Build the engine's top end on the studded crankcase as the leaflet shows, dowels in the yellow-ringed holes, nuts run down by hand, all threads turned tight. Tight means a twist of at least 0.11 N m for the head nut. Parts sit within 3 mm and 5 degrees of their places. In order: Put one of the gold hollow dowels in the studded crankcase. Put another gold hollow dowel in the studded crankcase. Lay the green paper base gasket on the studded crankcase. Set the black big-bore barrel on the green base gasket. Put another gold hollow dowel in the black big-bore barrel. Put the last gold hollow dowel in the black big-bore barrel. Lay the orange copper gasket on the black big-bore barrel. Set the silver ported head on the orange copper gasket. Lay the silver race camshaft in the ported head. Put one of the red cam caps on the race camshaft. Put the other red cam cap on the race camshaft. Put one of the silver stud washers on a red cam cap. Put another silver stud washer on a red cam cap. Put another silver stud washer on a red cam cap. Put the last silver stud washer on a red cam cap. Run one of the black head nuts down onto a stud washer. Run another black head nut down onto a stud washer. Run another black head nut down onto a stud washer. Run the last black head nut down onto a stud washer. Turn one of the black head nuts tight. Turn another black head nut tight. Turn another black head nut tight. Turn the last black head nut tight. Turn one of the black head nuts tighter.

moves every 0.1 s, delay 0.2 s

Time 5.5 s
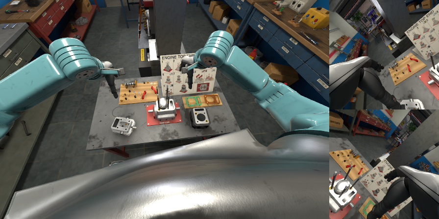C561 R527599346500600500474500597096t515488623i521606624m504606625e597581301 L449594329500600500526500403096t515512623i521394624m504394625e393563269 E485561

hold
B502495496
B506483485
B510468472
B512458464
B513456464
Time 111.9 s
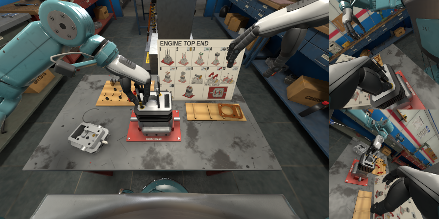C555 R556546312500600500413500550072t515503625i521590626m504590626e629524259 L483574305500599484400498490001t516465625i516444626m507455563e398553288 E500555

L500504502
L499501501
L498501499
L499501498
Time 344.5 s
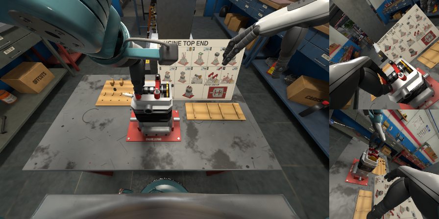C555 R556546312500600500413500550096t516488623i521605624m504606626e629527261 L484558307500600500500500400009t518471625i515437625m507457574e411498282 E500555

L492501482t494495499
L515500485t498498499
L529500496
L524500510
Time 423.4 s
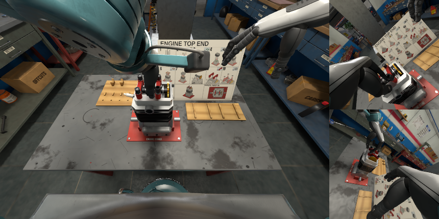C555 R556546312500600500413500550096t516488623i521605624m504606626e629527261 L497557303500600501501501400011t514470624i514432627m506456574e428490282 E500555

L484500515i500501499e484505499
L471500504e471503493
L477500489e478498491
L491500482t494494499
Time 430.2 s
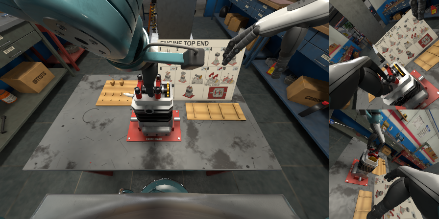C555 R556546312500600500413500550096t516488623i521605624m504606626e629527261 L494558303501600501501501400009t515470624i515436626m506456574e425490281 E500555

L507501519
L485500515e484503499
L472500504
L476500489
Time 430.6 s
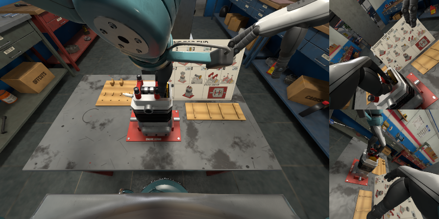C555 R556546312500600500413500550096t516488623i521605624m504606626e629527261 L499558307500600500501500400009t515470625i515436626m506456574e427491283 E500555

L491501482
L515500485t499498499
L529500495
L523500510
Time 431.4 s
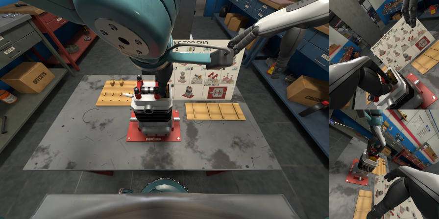C555 R556546312500600500413500550096t516488623i521605624m504606626e629527261 L500558307500600500501500400008t515470624i515436626m506456574e429491283 E500555

L491500482t494495499
L514500485t499498500
L529500495
L523501510
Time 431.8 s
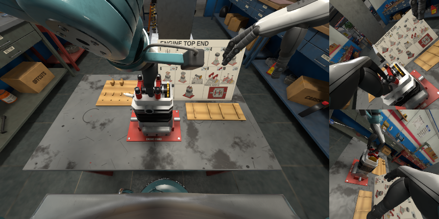C555 R556546312500600500413500550096t516488623i521605624m504606626e630527261 L493558304501600500500500400009t515471624i515436626m506456574e422490280 E500555

L507501519e505504505
L485500516e483504499
L472500505e471503494
L478500495
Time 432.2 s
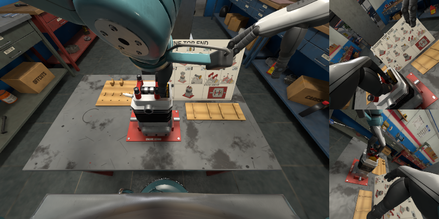C555 R556546312500600500413500550096t516488623i521605624m504606626e629527261 L500558306500600500501500400008t515470624i515436626m506456574e429490283 E500555

L492500492t492495499
L507500493
L513500497t500499500
L509500499
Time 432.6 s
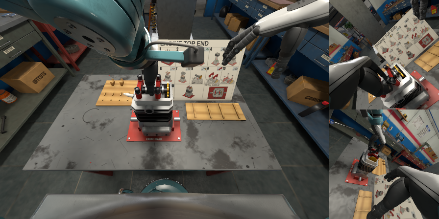C555 R556546312500600500413500550096t516488623i521605624m504606626e629527261 L494558305501600500501500400009t515470625i515436626m506456574e424490281 E500555

Lt501500500
hold
hold
hold
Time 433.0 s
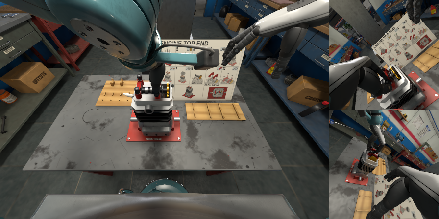C555 R556546312500600500413500550096t516488623i521605624m504606626e629527261 L497558305500600500501500400008t515470625i515436626m506456574e426490281 E500555

hold
L500500501500498500500
L501500500500487500500
L501500500500476500500
L501500500500471500500
L500500500500472500500e528492496
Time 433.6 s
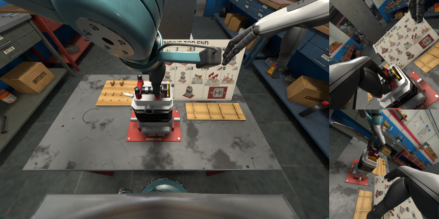C555 R556546312500600500413500550096t516488623i521605624m504606626e629527261 L497558305500600500514500401009t515470625i515436626m506456574e431488281 E500555

L500500500500483500500
L500500499
hold
L500500500500500501500
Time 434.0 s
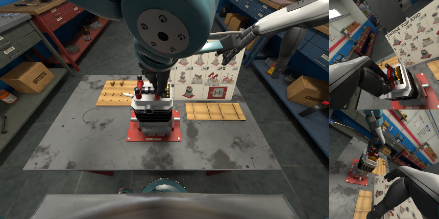C555 R556546312500600500413500550096t516488623i521605624m504606626e629527261 L497558305500600500544500410009t515470625i515436626m506456574e439487280 E500555

hold
L500500500500500500500
hold
hold
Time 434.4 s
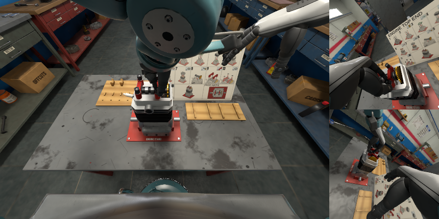C555 R556546312500600500413500550096t516488623i521605624m504606626e629527261 L497558305500600500544501410009t515470625i515436626m506456574e439486280 E500555

Lt500497500i500503500
Lt500495500i501506500
Lt500495500
Lt500495500i501506500
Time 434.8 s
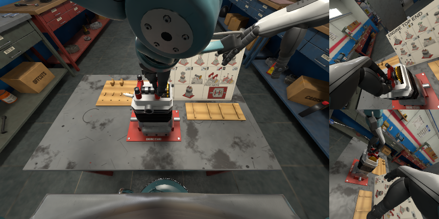C555 R556546312500600500413500550096t516488623i521605624m504606626e629527261 L497558305500600500544500410007t515469625i515438626m506456574e439486280 E500555

Lt500494498i501507498
Lt502481493i503520492m500500498
Lt504469486i506531484m500500497
Lt504466483i507534481
Lt504465483i507534481m500500497
Lm500500497
Lt504466483m500500497
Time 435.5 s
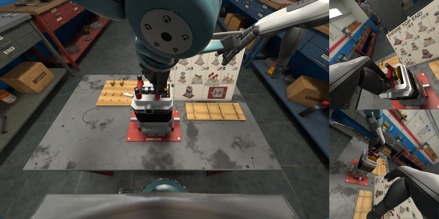C555 R556546312500600500413500550096t516488623i521605624m504606626e629527261 L497558305500600500544500410000t515464624i516442625m507456571e439486280 E500555

Lm500500497
hold
Lm500500497
hold
L500500500500501500500
L500500500500506500500m500500497
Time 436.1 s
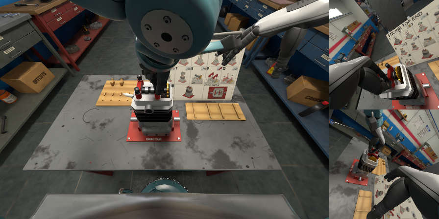C555 R556546312500600500413500550096t516488623i521605624m504606626e629527261 L497558305500600500544500410000t515464624i516442626m507456566e439486280 E500555

L500500500500512500500
L500500500500514500500
L500500500500514500500
L500500500500515500500
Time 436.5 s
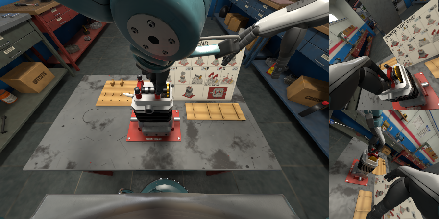C555 R556546312500600500413500550096t516488623i521605624m504606626e629527261 L497558305500600501533501406000t516464624i516442626m507456563e437487281 E500555

L500500501500515500500
L500500501499514500500
L501500501499514500500
L501500500500515499500
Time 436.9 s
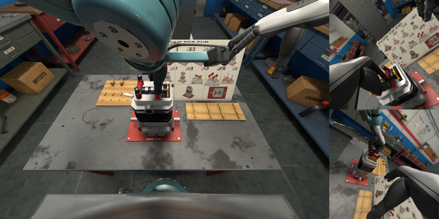C555 R556546312500600500413500550096t516488623i521605624m504606626e629527261 L497558305500600501512501401000t517464624i516442625m507456563e430489281 E500555

L501500500500515499500e484505499
L501500501500515500500
L501500501500515500500
L501500500500514500500
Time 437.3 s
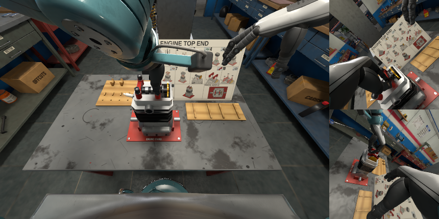C555 R556546312500600500413500550096t516488623i521605624m504606626e629527261 L497558305500600501488500401000t518464624i516442625m507456563e422492282 E500555

L501500500500514500500
L502500500500515500500t499466483m500499499
L502500500500514499500
L502500500500509499500
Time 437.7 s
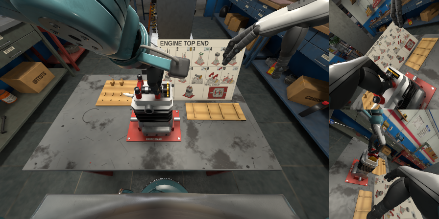C555 R556546312500600500413500550096t516488623i521605624m504606626e629527261 L497558305500600501467501406000t519464624i516442625m507456563e416496282 E500555

hold
hold
L502500500499504500500
L502500500499508500500
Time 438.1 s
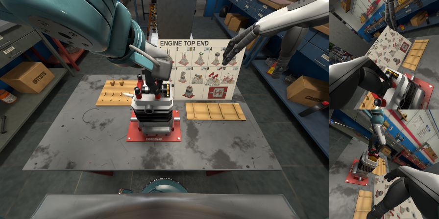C555 R556546312500600500413500550096t516488623i521605624m504606626e629527261 L497558305500600501460501408001t519464624i516442625m507455562e414497283 E500555

L502500500500510500500t497466483i507535480
L502500500500509500500
L502500500500506500500
hold
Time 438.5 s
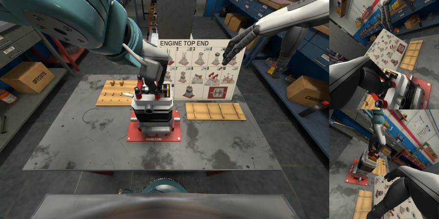C555 R556546312500600500413500550096t516488623i521605624m504606626e629527261 L497558305500600501450501413001t519464624i516442625m507455562e412499283 E500555

hold
L501500500500500500500
Lt496466483
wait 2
L500500500
hold
Lt495467483
hold
Lt497468485i507534481
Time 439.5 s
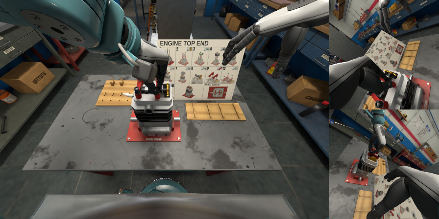C555 R556546312500600500413500550096t516488623i521605624m504606626e629527261 L496558305500600501448501415001t519464624i516442626m507455562e410500283 E500555

Lt496484494i503518493
Lt500501500i500500501
Li500499500
Lt500502500i500499500
Lt499502500i500499499
Lt500503499i500497499
Lt497506500i499494499m500500502
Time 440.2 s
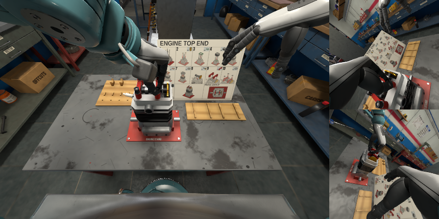C555 R556546312500600500413500550096t516488623i521605624m504606626e629527261 L496558305500600501447501415004t520467624i515440626m507455562e410500283 E500555

Lt497504500m500501507
Lt497503500i500497500m500501505
Lt497500500m499501508
Lt498500500m499499504
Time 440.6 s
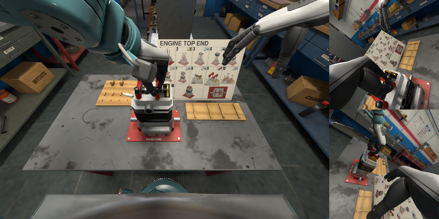C555 R556546312500600500413500550096t516488623i521605624m504606626e629527261 L496558305500600501447501415011t518471624i515435625m507455564e410500283 E500555

Lm500499504
Lm500500502
Lm500500502
L501496500500498500500m500500502
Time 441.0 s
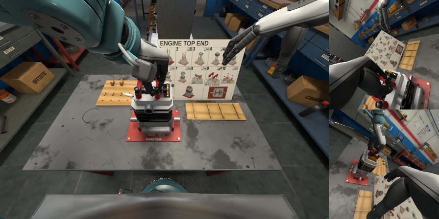C555 R556546312500600500413500550096t516488623i521605624m504606626e629527261 L496558305500600501447501415012t515472624i516434625m506456572e410500283 E500555

L501489500499494499500m500500502
L501485504499490499500
L500487510500486500500
L500492516500484501500
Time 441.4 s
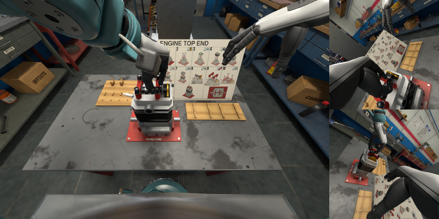C555 R556546312500600500413500550096t516488623i521605624m504606626e629527261 L497555305501600500452500412012t515472624i516434625m506456574e411499282 E500555

L500497522500483500500
L500501525500483500500
L500502525500484500500e516496504
L499505518501488500500
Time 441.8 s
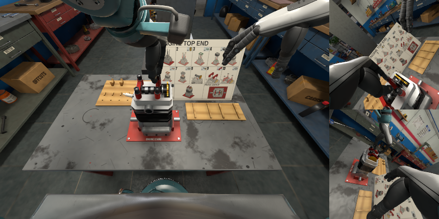C555 R556546312500600500413500550096t516488623i521605624m504606626e629527261 L497552315501600500478500402012t515472624i516434625m506456574e418496283 E500555

L500509508
L500512502500499500500
L500512500
L500509500
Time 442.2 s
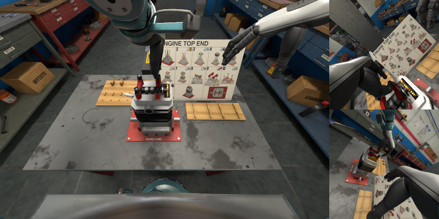C555 R556546312500600500413500550096t516488623i521605624m504606626e629527261 L497555320501600500489500401012t515472624i516434625m506456574e421495284 E500555

hold
hold
L500500499
hold
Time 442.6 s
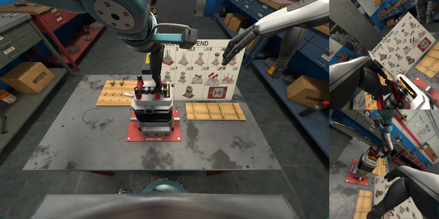C555 R556546312500600500413500550096t516488623i521605624m504606626e629527261 L497558320500600500489500401012t515472624i516434625m506456574e421497286 E500555

hold
hold
hold
L501500500
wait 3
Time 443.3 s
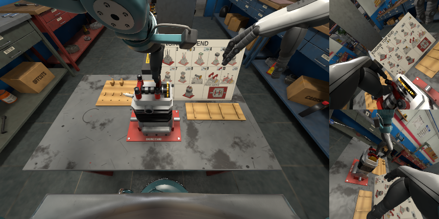C555 R556546312500600500413500550096t516488623i521605624m504606626e629527261 L497558319501600500488500401012t515472624i516434625m506456574e421497286 E500555

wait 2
Lt500495500i500504500
hold
Li500504500
Lt500496500i500505500
Lt500496500
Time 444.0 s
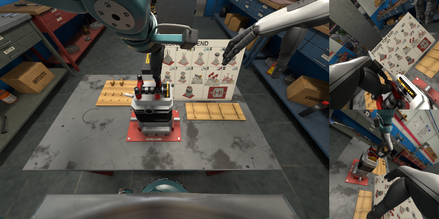C555 R556546312500600500413500550096t516488623i521605624m504606626e629527261 L497558319501600500488500401005t515468624i516438625m506456574e422497286 E500555

Li501505500
Lt500495498i501506498
Lt502482493i504519492m500500497
Lt504470486i506530484
Lt504467483i506532482m500500497
Lm500500497
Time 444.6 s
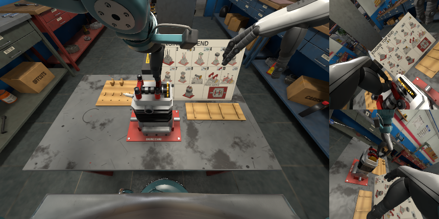C555 R556546312500600500413500550096t516488623i521605624m504606626e629527261 L497558319500600500489500401001t516465624i517442625m506456573e422497286 E500555

Lm500500497
Lt504468484m500500497
Lm500500497
hold
Lm500500497
hold
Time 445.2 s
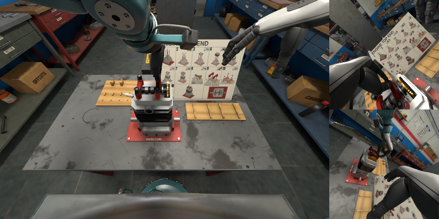C555 R556546312500600500413500550096t516488623i521605624m504606626e629527261 L497558319500600500488500401000t516464624i516442625m507456567e422497286 E500555

L500499500500503500500m500500497
L500499500500508500500
L500500500500512500500
L500500500500514500500m500499498
L500499500500514500500
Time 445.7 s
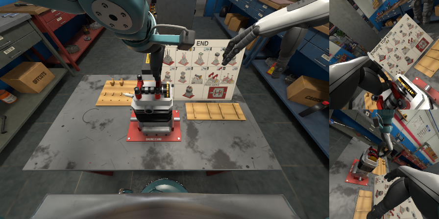C555 R556546312500600500413500550096t516488623i521605624m504606626e629527261 L497558319500600500483500401000t516464624i516442625m507456564e420498286 E500555

L501499500500514500500
L501500499500514500500e489506499
L501499499500514500500
L502499499500515500500
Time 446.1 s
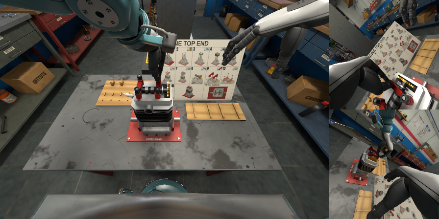C555 R556546312500600500413500550096t516488623i521605624m504606626e629527261 L497558320500600500461500408001t519464624i516442625m507455563e414502286 E500555

L502500499500515500500t498468484
L502499499500511499500
hold
L502499499500502500500
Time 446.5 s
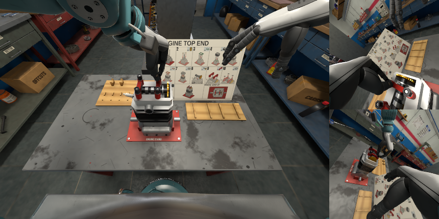C555 R556546312500600500413500550096t516488623i521605624m504606626e629527261 L497558320500600501445500417001t521464624i516442625m507455562e411504286 E500555

hold
hold
L502500499499507500500t496468484i507532482
L502500499499513500500
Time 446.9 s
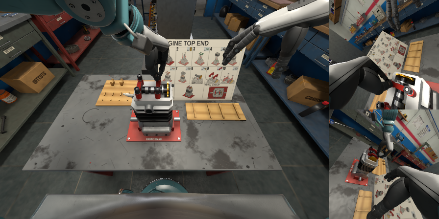C555 R556546312500600500413500550096t516488623i521605624m504606626e629527261 L497558320500600501441501419001t521464624i516442625m507455562e410505286 E500555

L502499499500515499500e494508501
L502499499500515499500
L502499499500510500500
Lt495468484
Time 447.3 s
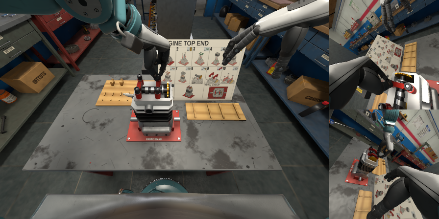C555 R556546312500600500413500550096t516488623i521605624m504606626e629527261 L497558320500600501430501429001t521464624i516442625m507455562e408508286 E500555

hold
hold
L500500500500500500500t493468484
hold
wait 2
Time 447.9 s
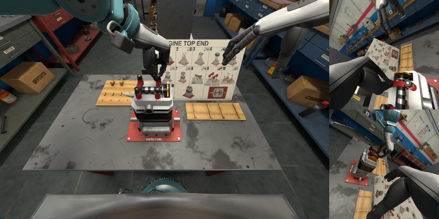C555 R556546312500600500413500550096t516488623i521605624m504606626e629527261 L497558320500600501425501434001t521464624i516442625m507455562e407509287 E500555

Lt496480493i504521491
Lt499497499i501504499
Lt500501500i500499500
Lt500501500i500498500
Lt499502500i500498500
Lt499502500i500498500
L500500500t497505500i500496500m500501503
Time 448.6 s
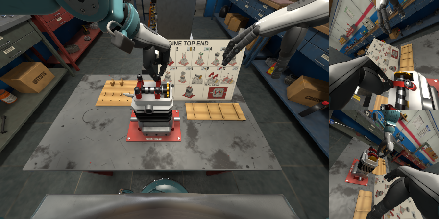C555 R556546312500600500413500550096t516488623i521605624m504606626e629527261 L497558320500600501424501435004t522466624i516439625m507455562e407509287 E500555

Lt495505500i499496500m500501504
Lm500501508
Lt496501500m500500505
Lm500500503
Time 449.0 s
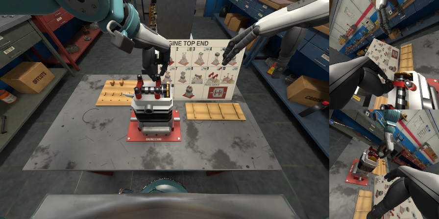C555 R556546312500600500413500550096t516488623i521605624m504606626e629527261 L497558320500600501424501435009t519470624i516436625m507456565e407509287 E500555

Lm500500502
hold
Lm499500502
L500497500500501500500m499500502
L501491499499505500500m500500502
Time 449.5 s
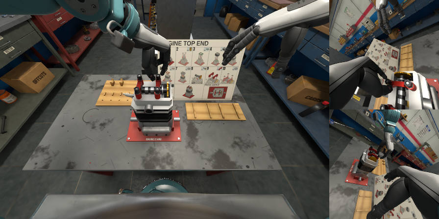C555 R556546312500600500413500550096t516488623i521605624m504606626e629527261 L497558320500600501424501435011t516472624i515434625m507456571e407509287 E500555

L499486496499508500500m500500502
L494487492500510500500m500500502
L486491486500511500500
L476496477500514500500
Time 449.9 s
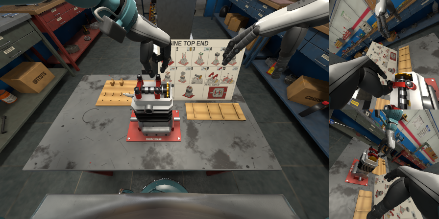C555 R556546312500600500413500550096t516488623i521605624m504606626e629527261 L496553318500600500418500443011t516471624i515434625m506457573e405510286 E500555

L471499473500515500500
L474501475500514500500
L481504481500510500500
L490508490499505501500e490505493
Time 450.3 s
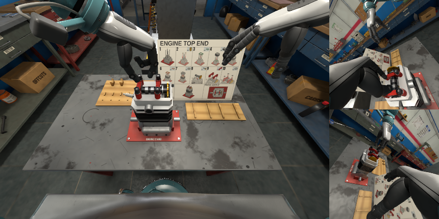C555 R556546312500600500413500550096t516488623i521605624m504606626e629527261 L486552309501600501409501459011t516471624i515434625m506457574e396514281 E500555

L497512497499502501500e497502498
L500512499
L500510500
L500505500
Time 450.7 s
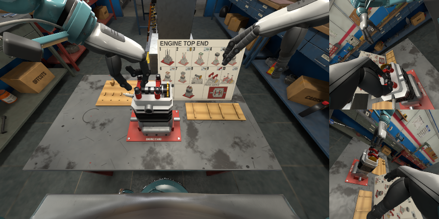C555 R556546312500600500413500550096t516488623i521605624m504606626e629527261 L482557305500600501406500466011t516471624i515434625m506457574e391517278 E500555

hold
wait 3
Lt500496500i501505500
hold
Li501505500
